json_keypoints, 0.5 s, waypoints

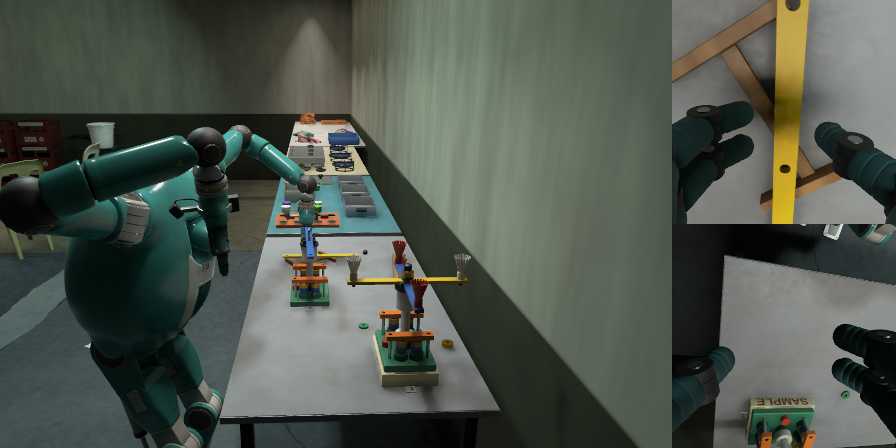R 314 -346 1137, -1 21 -98, -40 90 20, 60, tips 0 -39 145, 12 37 147, -12 38 146. L 325 526 863, -2 0 -100, -16 99 1, 37, tips 0 28 145, 12 -26 147, -12 -26 147. Base. Camera 662 -1288 1506, -12 95 -29, 99 13 1
{"right": {"points": [314.7, -371.0, 1254.4, 329.8, -381.5, 1129.3, 298.1, -310.1, 1144.9], "thumb": [0.0, -39.2, 145.4], "index": [11.5, 37.4, 146.8], "middle": [-11.5, 37.6, 146.4]}, "left": {"points": [327.3, 525.4, 983.0, 320.3, 554.0, 863.2, 329.4, 497.9, 862.8], "thumb": [0.0, 27.6, 145.2], "index": [11.5, -26.3, 146.7], "middle": [-11.5, -26.4, 146.7]}, "base": [0.0, 0.0, 0.000]}

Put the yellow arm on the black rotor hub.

{"right": {"points": [314.4, -371.2, 1254.5, 329.6, -381.8, 1129.4, 297.8, -310.2, 1145.0], "thumb": [0.0, -39.4, 145.4], "index": [11.5, 37.8, 146.8], "middle": [-11.5, 37.5, 146.5]}, "left": {"points": [327.0, 525.7, 971.6, 320.4, 553.6, 851.8, 329.8, 498.7, 851.4], "thumb": [0.0, 25.6, 145.2], "index": [11.5, -23.8, 146.7], "middle": [-11.5, -23.9, 146.7]}, "base": [0.0, 0.1, 0.000]}
